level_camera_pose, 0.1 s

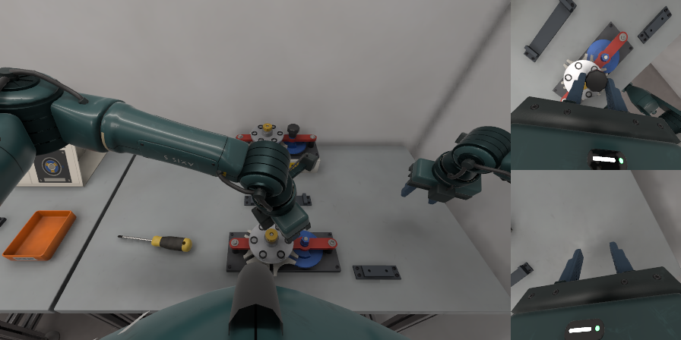R 398 447 350, 13 95 29, 93 -1 -38, 50. L 64 422 249, 25 96 15, 50 1 -86, 37. Base. Head 0 46. Camera 565, 0 72 70, 100 0 0
R600612337513595529593499462050 L516605312525596515550501414037 B500500500 E500500

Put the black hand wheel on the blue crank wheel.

L527608314527596512535501406000
